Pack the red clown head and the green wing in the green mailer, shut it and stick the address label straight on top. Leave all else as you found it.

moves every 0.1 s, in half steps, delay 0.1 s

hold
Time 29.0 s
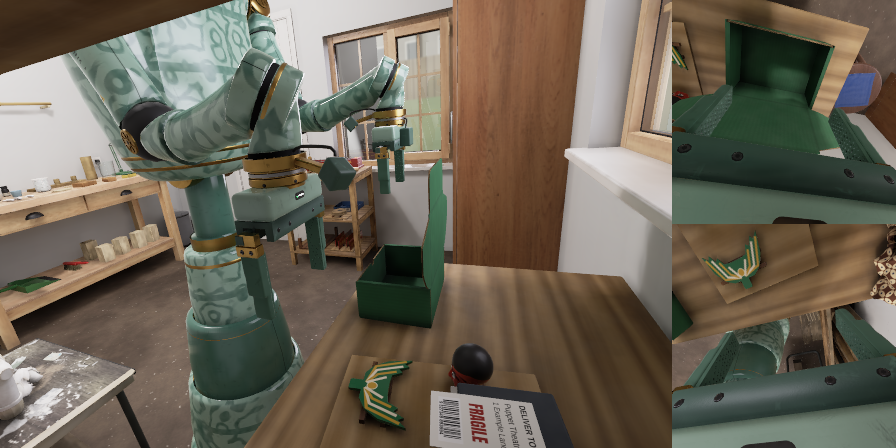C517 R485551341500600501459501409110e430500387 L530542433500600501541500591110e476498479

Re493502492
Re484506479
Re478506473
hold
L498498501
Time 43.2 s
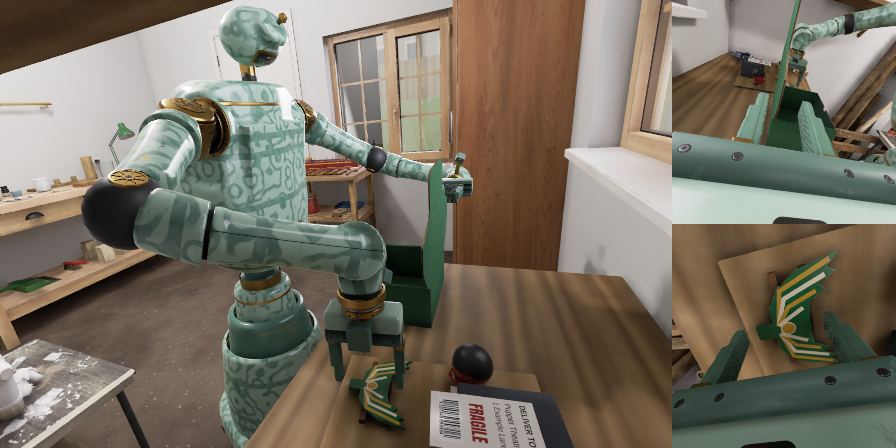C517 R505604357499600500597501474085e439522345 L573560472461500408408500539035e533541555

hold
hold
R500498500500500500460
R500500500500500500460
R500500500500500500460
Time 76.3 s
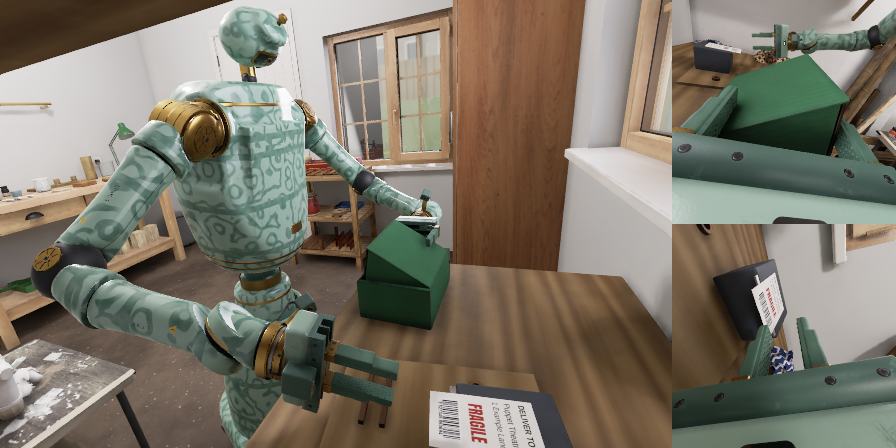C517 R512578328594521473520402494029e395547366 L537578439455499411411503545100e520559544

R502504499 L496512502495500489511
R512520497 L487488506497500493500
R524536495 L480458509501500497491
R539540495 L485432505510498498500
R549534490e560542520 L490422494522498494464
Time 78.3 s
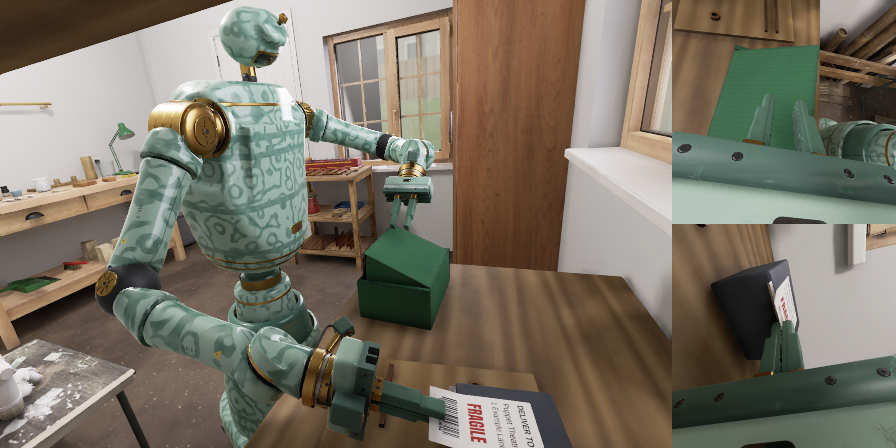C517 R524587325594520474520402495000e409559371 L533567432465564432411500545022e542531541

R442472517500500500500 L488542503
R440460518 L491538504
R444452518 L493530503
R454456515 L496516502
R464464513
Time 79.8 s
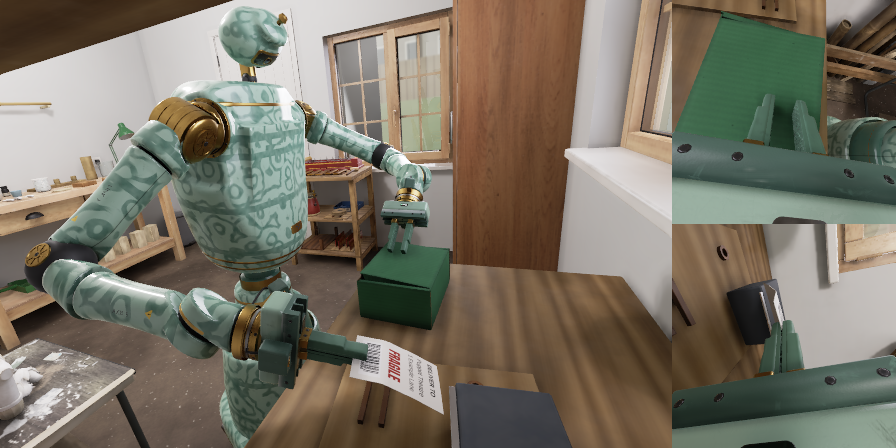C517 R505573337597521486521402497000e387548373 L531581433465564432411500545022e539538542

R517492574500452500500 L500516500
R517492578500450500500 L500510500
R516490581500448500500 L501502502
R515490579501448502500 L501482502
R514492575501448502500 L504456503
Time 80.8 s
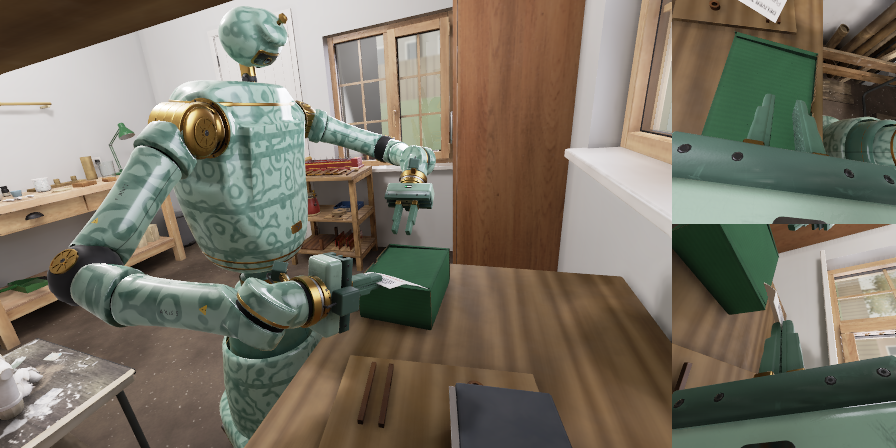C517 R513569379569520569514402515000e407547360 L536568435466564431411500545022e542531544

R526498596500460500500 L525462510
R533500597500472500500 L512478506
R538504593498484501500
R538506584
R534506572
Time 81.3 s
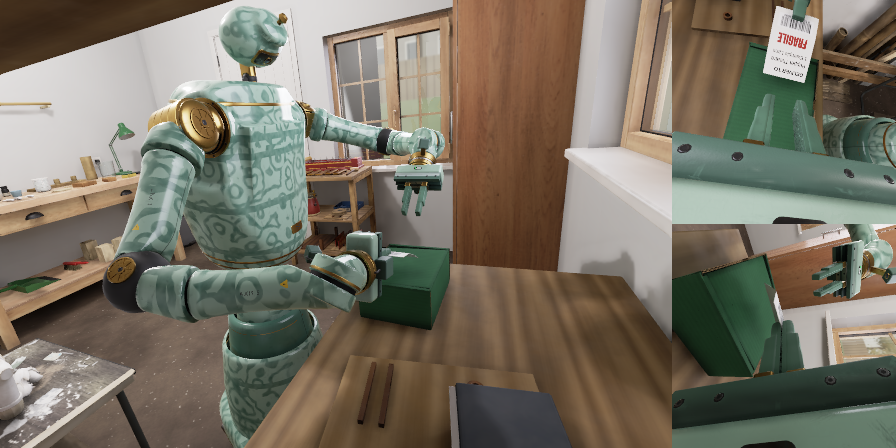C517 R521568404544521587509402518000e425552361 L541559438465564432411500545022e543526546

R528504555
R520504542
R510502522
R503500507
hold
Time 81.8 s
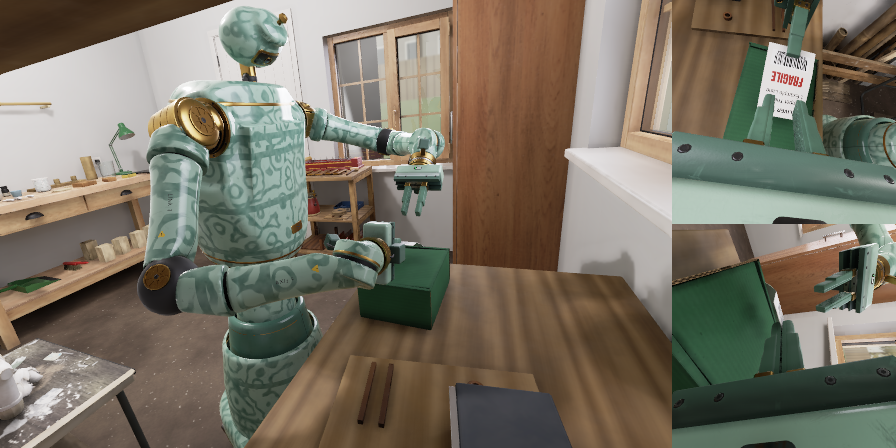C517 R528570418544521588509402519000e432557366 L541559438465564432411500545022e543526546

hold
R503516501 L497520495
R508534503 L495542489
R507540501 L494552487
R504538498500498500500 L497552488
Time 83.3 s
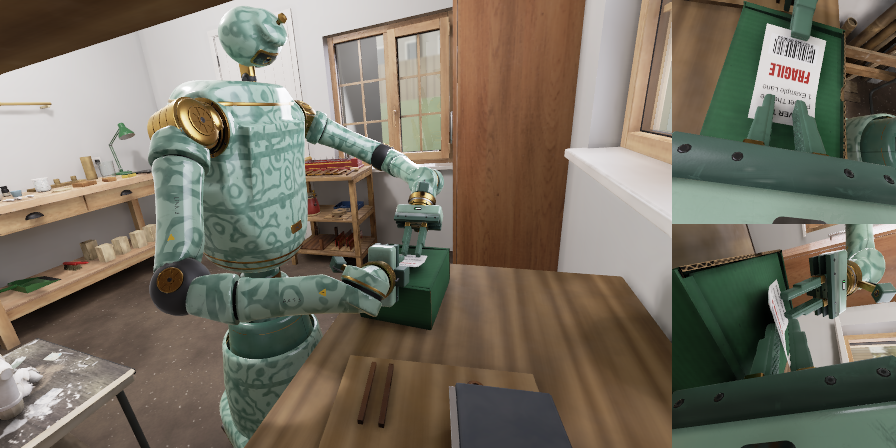C517 R529581418543521588509402519012e434560369 L540584433466564431411501545022e539538540

R491494482
R483488468498500501500
R481488465487502506500
R489488472473502513500e488468466
R498488490461500521500
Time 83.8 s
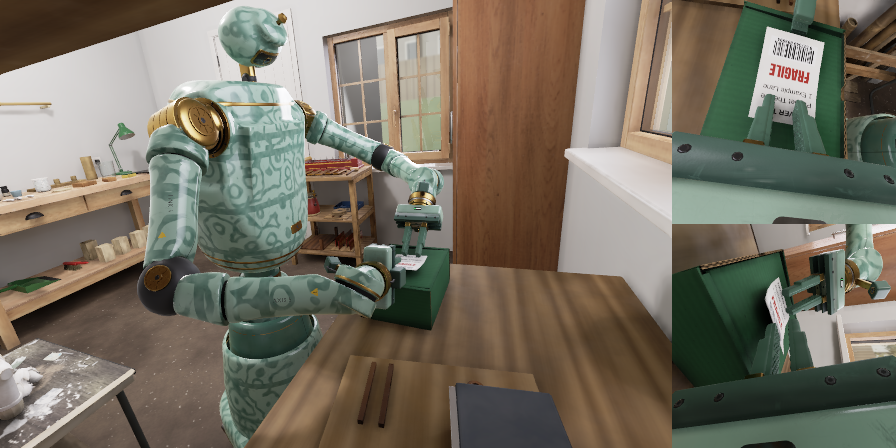C517 R526580412543525587511403523012e431557365 L540584433466564431411501545022e539538540

R504490505452500525500
R509490509448500527500
R510488511452502525500
R517492527471502514500
R526500550
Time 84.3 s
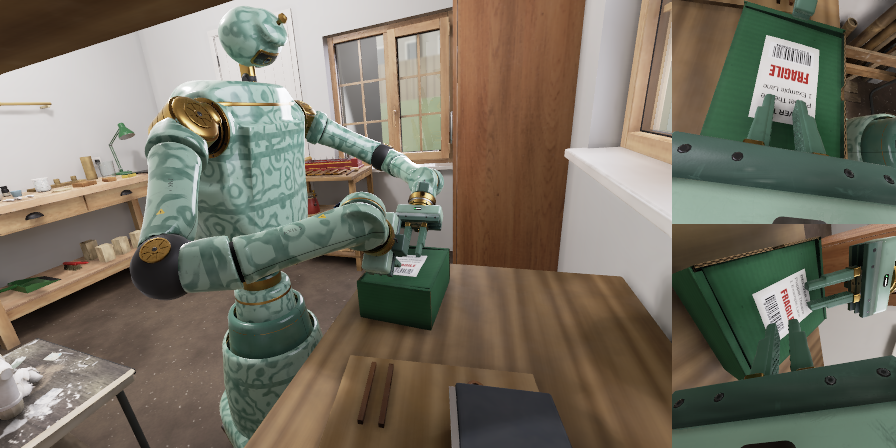C517 R527577413533567566530426560012e440544356 L540584433466564431411501545022e539538540

R531514561498500501500
R529526557
R520534537
R507536514
R501522502
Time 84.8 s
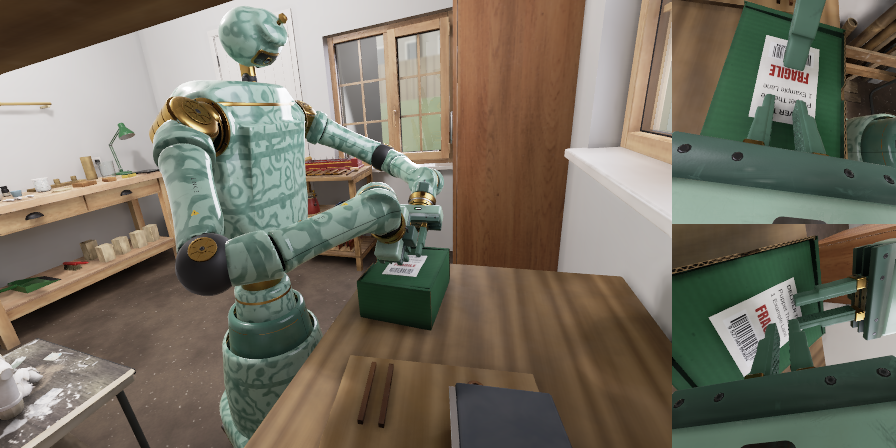C517 R534582426532571563532429563012e450549363 L540584433466564431411501545022e539538540

R498508501
hold
hold
R500492500
R497480495
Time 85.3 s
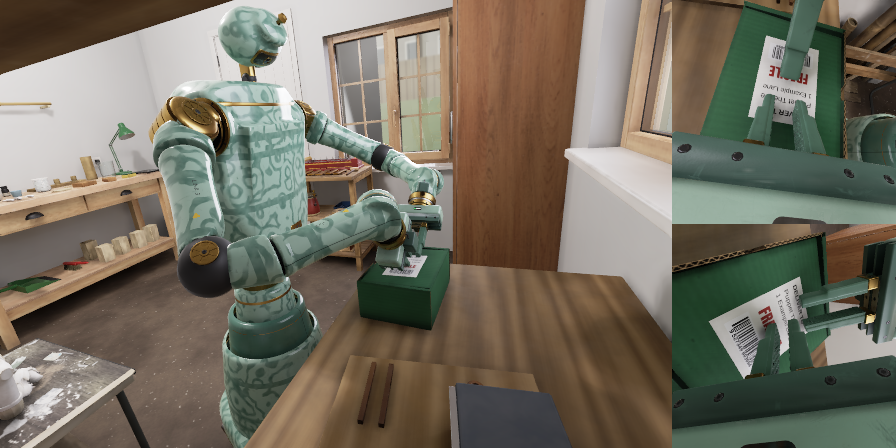C517 R534584427532571563532429563012e450550364 L540584433466564431411501545022e539538540

R490480478
R480492463
R483504468
R491512480
R496518491
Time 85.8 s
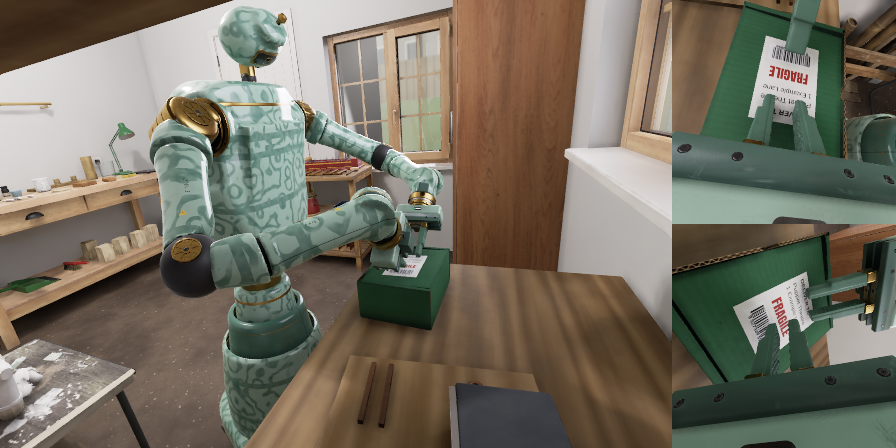C517 R531582420532571563532429563012e446547360 L540584433466564431411501545022e539538540

R499518498
R500510500
hold
hold
R500480500500500500507 L499484503503500501505
R496454497500500500517 L501458506503500501512
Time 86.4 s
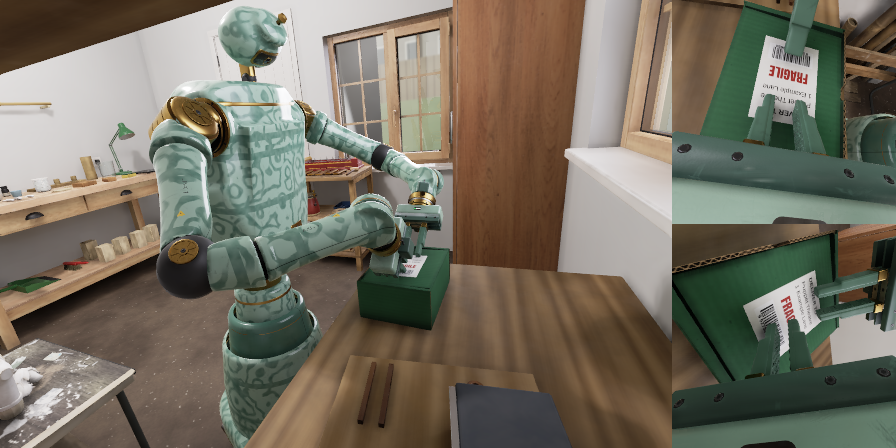C517 R530584420532570563532429563011e445548360 L540584433466564431411501545022e539538540

R482438482 L506438526
R465438464501500502509 L508436549500500500506
R453444452 L512442567
R447452443500498500508e443462469 L514452575501502502507
R447458443 L514458575
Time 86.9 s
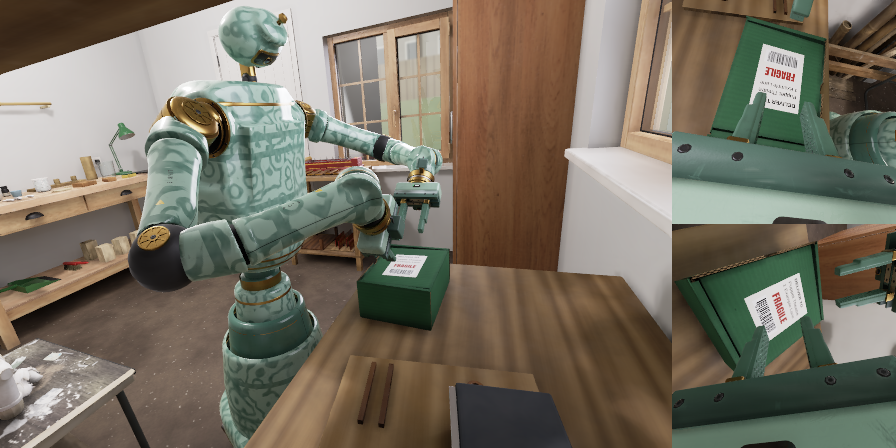C517 R524570412532571563532429563037e439540353 L542570443466564431411500545040e540531551

R450462446500500500505 L514462571500500500503
R459470455 L511468561
R469478468 L508476545
R483488484 L504486522
L501496506
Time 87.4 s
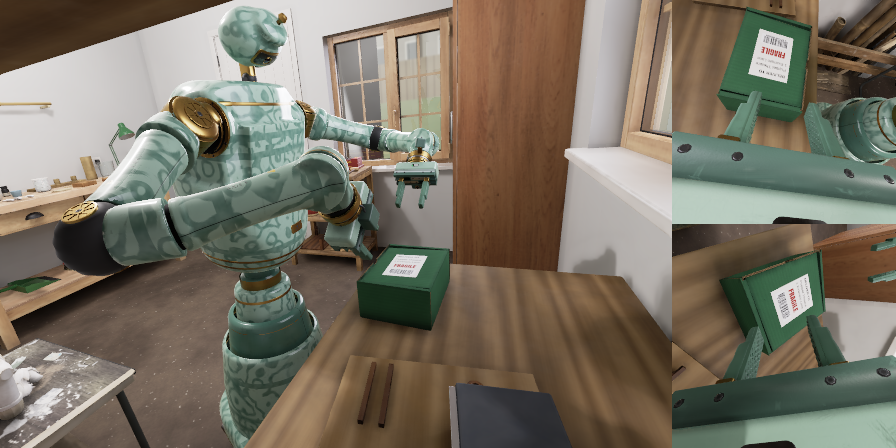C517 R512560399533571563532429563050e424529347 L545561461466564431410501545050e537524566

hold
R500498500
hold
hold
hold
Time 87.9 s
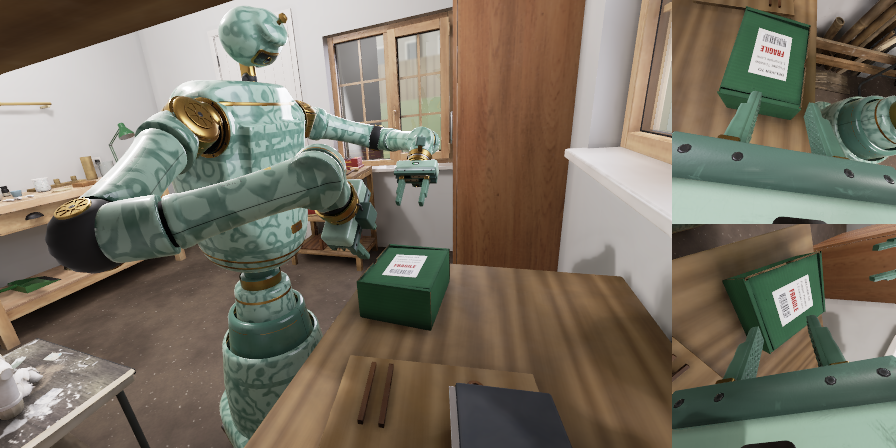C517 R511560398532571563532429563050e424529347 L545560461466564432411500545050e537523566

hold
hold
hold
hold
hold
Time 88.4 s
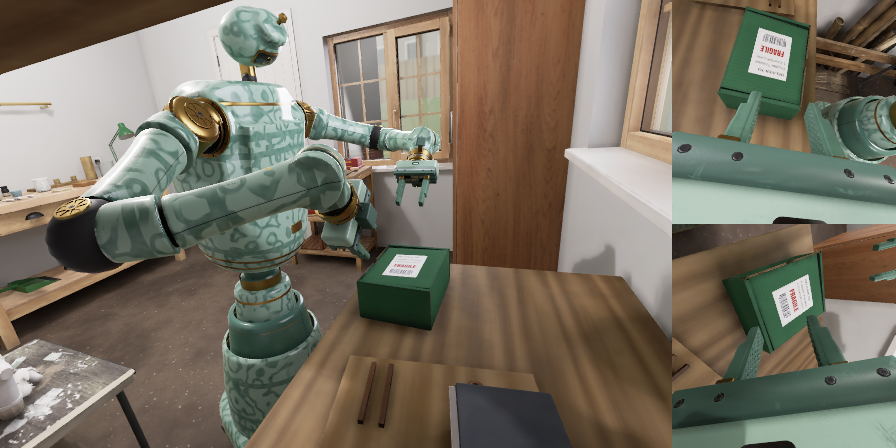C517 R511560398532571563532429563050e424529347 L545560461466564432411500545050e537523566

hold
hold
hold
hold
hold
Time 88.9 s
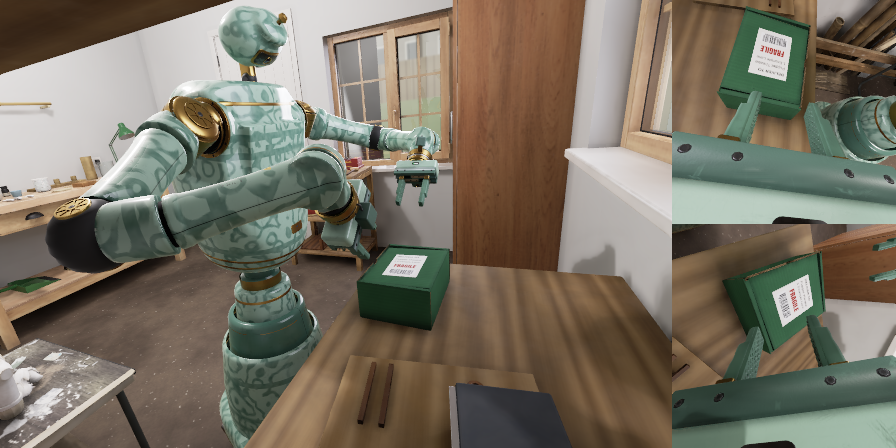C517 R511560398532571563532429563050e424529347 L545560461466564432411500545050e537523566

done
